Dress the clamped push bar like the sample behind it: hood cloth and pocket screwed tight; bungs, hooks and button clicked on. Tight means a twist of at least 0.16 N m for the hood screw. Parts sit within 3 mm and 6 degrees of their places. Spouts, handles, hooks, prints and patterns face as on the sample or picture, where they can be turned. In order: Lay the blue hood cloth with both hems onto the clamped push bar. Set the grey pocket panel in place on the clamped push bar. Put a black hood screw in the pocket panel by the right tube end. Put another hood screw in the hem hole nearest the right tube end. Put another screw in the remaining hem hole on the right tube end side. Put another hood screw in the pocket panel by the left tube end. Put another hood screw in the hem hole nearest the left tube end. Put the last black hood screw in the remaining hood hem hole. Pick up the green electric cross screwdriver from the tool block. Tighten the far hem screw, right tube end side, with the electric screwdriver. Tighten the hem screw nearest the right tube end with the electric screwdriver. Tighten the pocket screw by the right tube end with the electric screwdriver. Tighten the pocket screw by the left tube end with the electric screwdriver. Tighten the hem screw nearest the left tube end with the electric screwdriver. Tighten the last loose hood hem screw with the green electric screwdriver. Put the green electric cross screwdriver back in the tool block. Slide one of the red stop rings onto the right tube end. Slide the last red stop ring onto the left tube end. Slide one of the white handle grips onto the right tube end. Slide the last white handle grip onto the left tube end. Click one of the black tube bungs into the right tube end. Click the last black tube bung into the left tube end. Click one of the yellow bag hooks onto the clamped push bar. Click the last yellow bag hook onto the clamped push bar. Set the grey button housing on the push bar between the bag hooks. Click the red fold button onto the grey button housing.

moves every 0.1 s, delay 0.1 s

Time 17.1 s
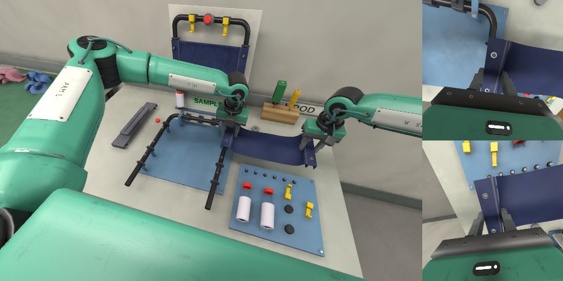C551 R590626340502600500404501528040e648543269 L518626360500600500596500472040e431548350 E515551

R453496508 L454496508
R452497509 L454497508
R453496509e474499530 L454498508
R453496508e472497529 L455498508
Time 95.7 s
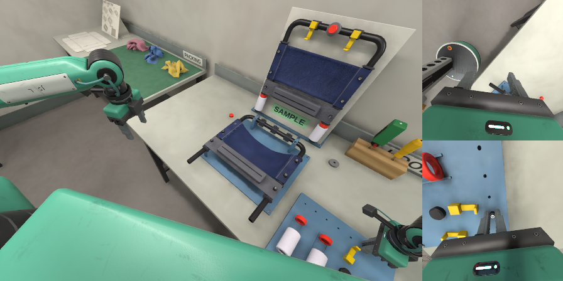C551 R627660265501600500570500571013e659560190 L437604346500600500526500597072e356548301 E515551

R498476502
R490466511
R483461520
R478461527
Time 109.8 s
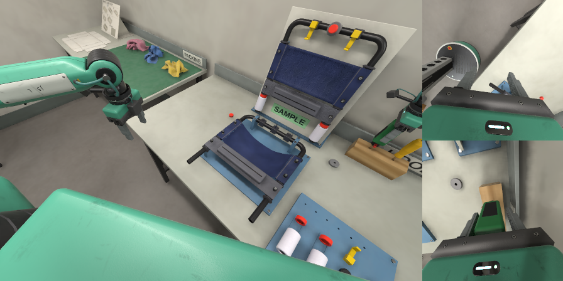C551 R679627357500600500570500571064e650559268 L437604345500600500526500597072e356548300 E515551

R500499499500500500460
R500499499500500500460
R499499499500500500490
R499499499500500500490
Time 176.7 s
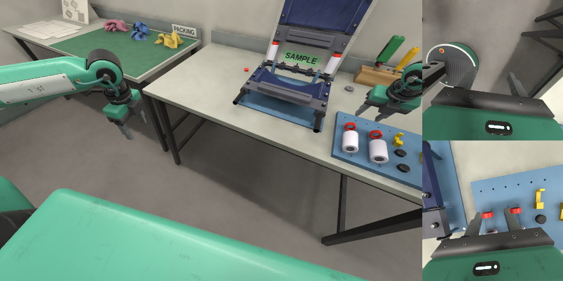C551 R643604361517594530587500451052e656548253 L437604345500600500526500597072e356548300 E515551

R491509499
R496506499
R499504499
R500502499
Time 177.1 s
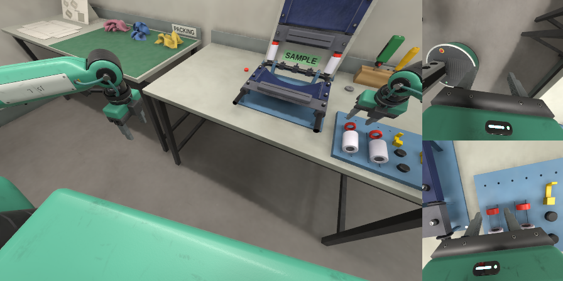C551 R639608361517594530587500451052e656550255 L437604345500600500526500597072e356548300 E515551

hold
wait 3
R501500499
hold
hold
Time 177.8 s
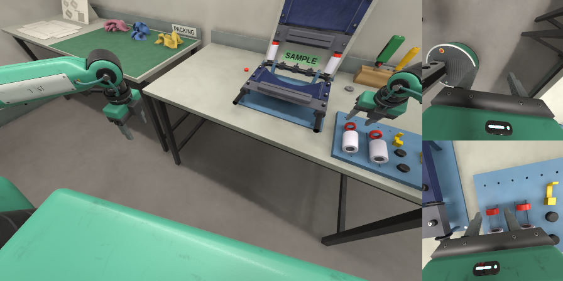C551 R640609361517594529587500451052e656550255 L437604345500600500526500597072e356548300 E515551

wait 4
R500508500e499500502
R499518502501500500500e498503505
R499520502
R499517501
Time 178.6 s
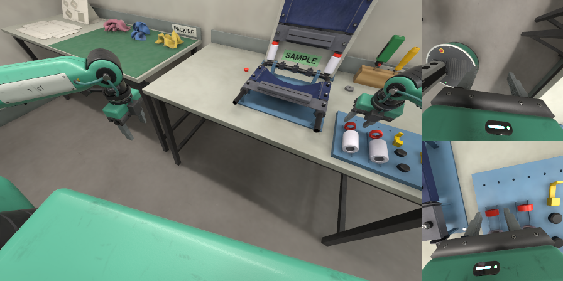C551 R640613362517594530587500451052e656550255 L437604345500600500526500597072e356548300 E515551

R500509499
R500503499
hold
R500499499500500500475
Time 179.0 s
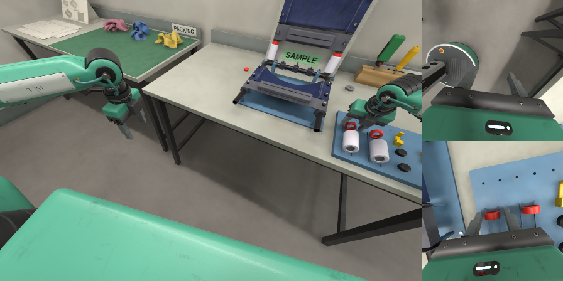C551 R639617362517594530587500451052e656551256 L437604345500600500526500597072e356548300 E515551

hold
hold
hold
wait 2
R497488498500500500490
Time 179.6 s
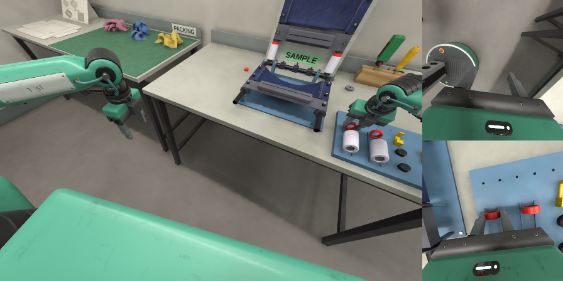C551 R640617362517594530587500451034e656551256 L437604345500600500526500597072e356548300 E515551

R493477496
R484468492
R475464488
R468466482
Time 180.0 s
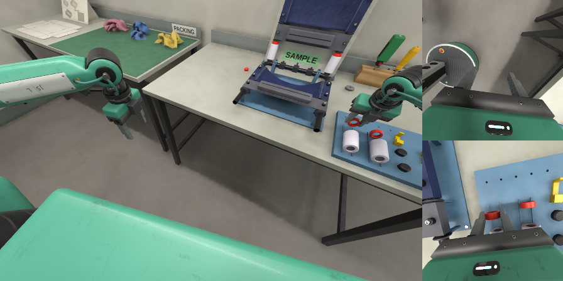C551 R634607360517594530587500451034e656547254 L437604345500600500526500597072e356548300 E515551

R464471477
R463483471e501491494
R463496467e502493492
R462503464500500500500
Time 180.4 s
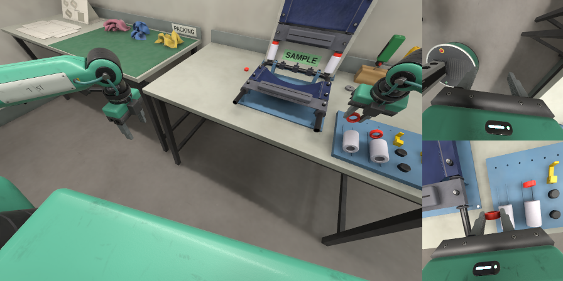C551 R619597349517594530587500451034e657543250 L437604345500600500526500597072e356548300 E515551

R462508464
R461510467
R461511474
R468514495
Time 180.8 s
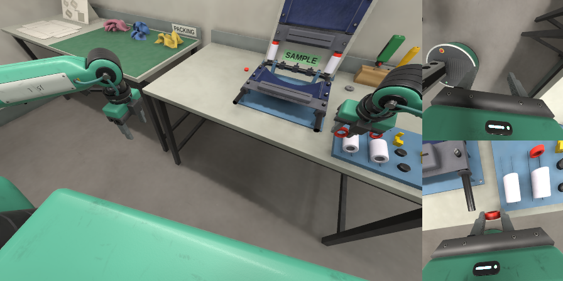C551 R602600335517594531587500451034e657544251 L437604345500600500526500597072e356548301 E515551

R476517516e487501533
R486514522e488500528
R493510517
R498506509
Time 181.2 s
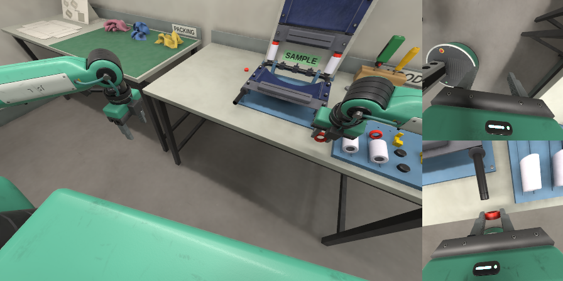C551 R593607339517594529587500451034e653545260 L437604345500600500526500597072e356548300 E515551

R501503504
R502502502
R502502501
hold
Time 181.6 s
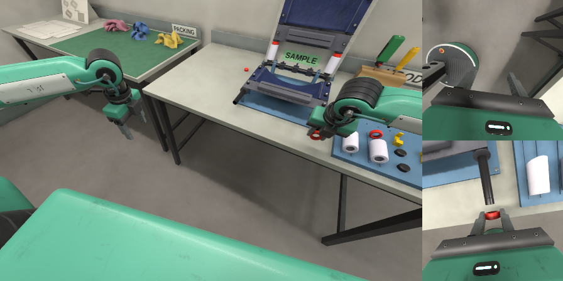C551 R593609342517594530587500451034e652546263 L437604345500600500526500597072e356548300 E515551

hold
hold
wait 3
R502499505500501499500
R505499511
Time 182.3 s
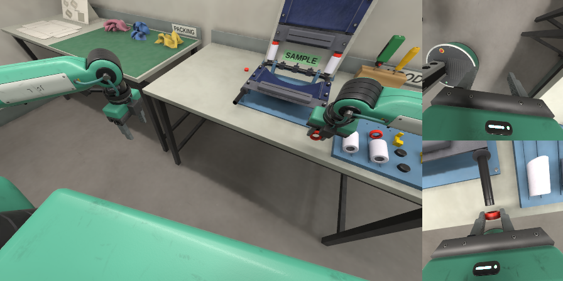C551 R593609342517594530587500451034e652546263 L437604345500600500526500597072e356548300 E515551

R507499513
R508499514501500500500
R513498520
R518501529
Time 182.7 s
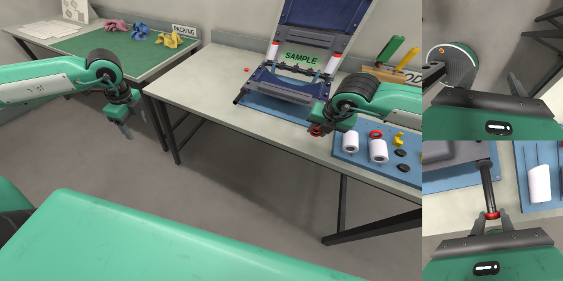C551 R596609350518594530587500450034e651546266 L437604346500600500526500597072e356548301 E515551

R518500530e493500512
R518500529e492499513
R515500524
R511500516
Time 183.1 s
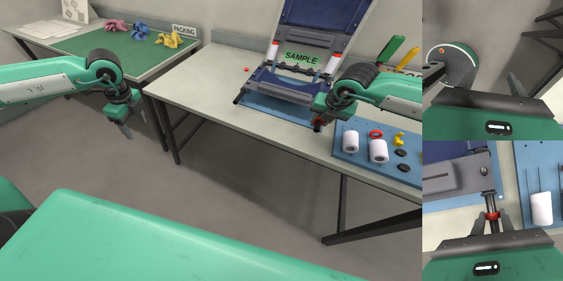C551 R604609363518594530586499450034e648546270 L437604345500600500526500597072e356548300 E515551

R506500508
hold
hold
hold
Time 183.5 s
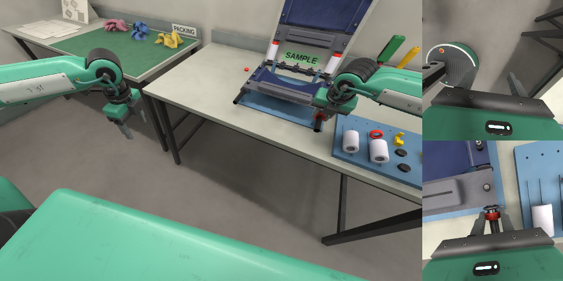C551 R606609366518593531587500450034e648546271 L437604345500600500526500597072e356548300 E515551

R500499499500500500518
hold
R500499499500501500500
hold
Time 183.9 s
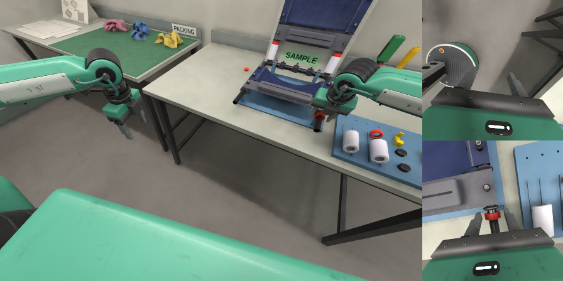C551 R606609366518594530586499449052e647546271 L437604345500600500526500597072e356548300 E515551

hold
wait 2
R498488495
R498477491
R508467490
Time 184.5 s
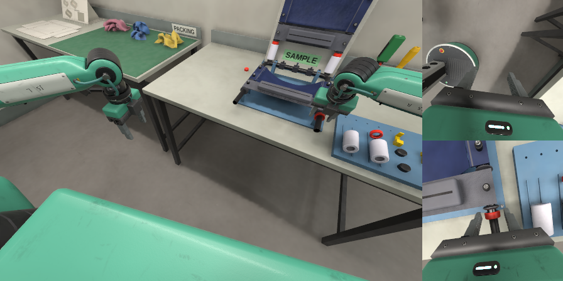C551 R605606365518594530586499449052e648544270 L437604345500600500526500597072e356548300 E515551

R521466489
R536481487
R548499487e515502471
R552509487499499501500
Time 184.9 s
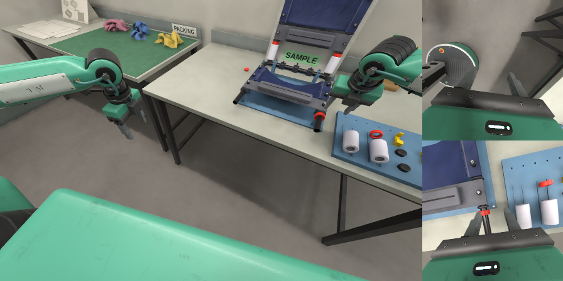C551 R614595361519593530586499449052e652542263 L437604345500600500526500597072e356548300 E515551

R551510487
R550512487
R550512487
R547511487
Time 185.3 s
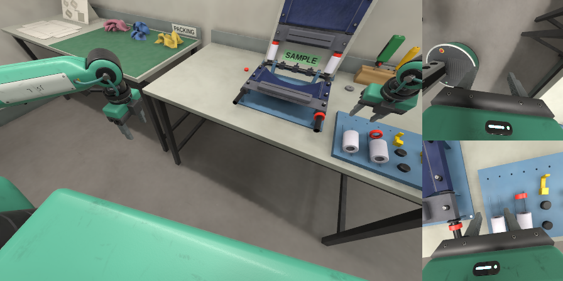C551 R639601355517594530587500450052e658547247 L437604345500600500526500597072e356548300 E515551

R542509489
R531509492e503502489
R520508494
R510506497
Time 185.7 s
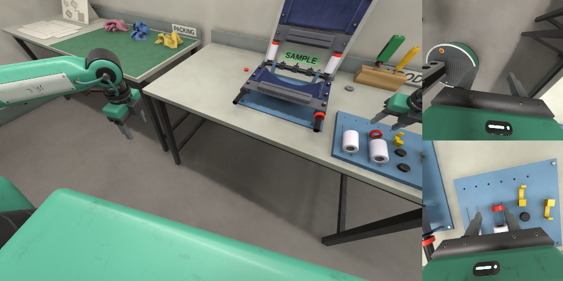C551 R656605351517594530587500450052e660549241 L437604345500600500526500597072e356548300 E515551

R503506498
R500504499
R499502499
hold
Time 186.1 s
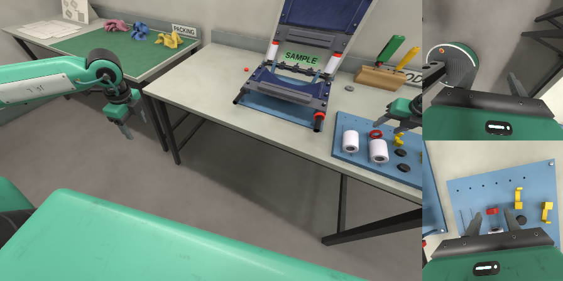C551 R658608351518594530587500450052e660550241 L437604345500600500526500597072e356548300 E515551

hold
hold
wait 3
R500505502
R500511504500501501500
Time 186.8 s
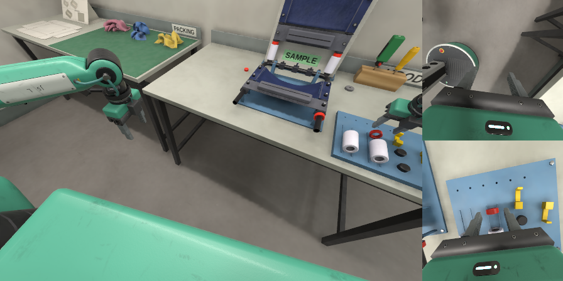C551 R658608351518594530587500450052e660550241 L437604345500600500526500597072e356548300 E515551

R500515503
R500517500
R500515499
R500510499
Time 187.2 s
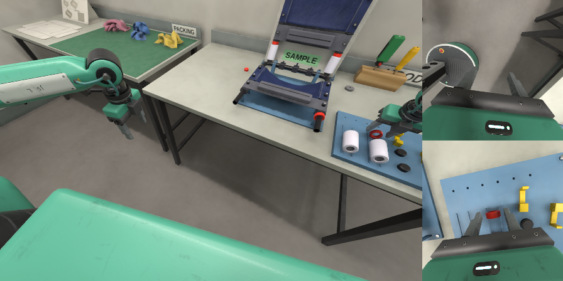C551 R658616352517594529586500449052e660553243 L437604345500600500526500597072e356548300 E515551

R499505499
hold
hold
R500499499500500500475
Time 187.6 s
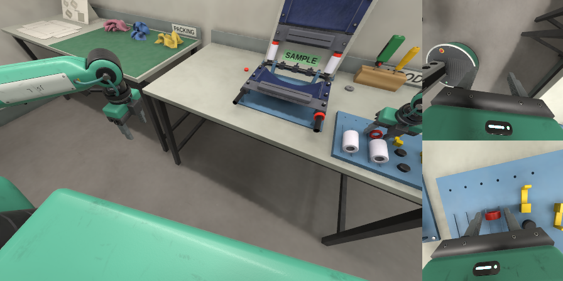C551 R658618352517594529586500449052e660553243 L437604345500600500526500597072e356548300 E515551

hold
hold
hold
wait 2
R497488500500500500490
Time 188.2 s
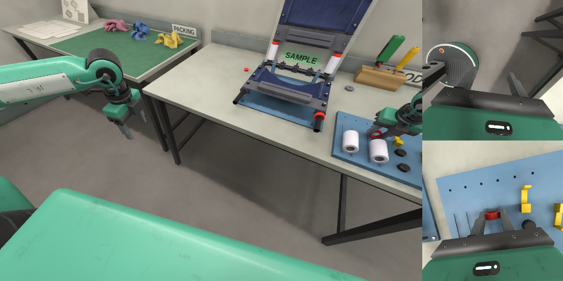C551 R658618352517594529586500449034e660553243 L437604345500600500526500597072e356548300 E515551

R492477501
R482467503
R473461505
R467457506e494482515
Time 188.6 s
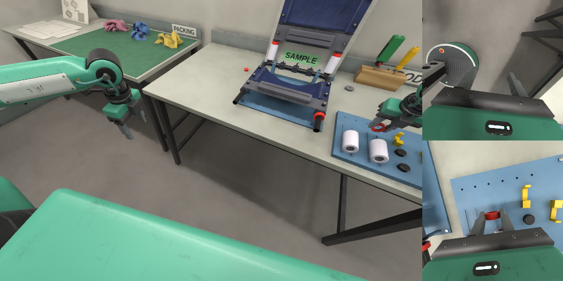C551 R650605354517594530586500449034e659549245 L437604345500600500526500597072e356548300 E515551

R467457506e493479515
R466457506
R466458506
R462462504
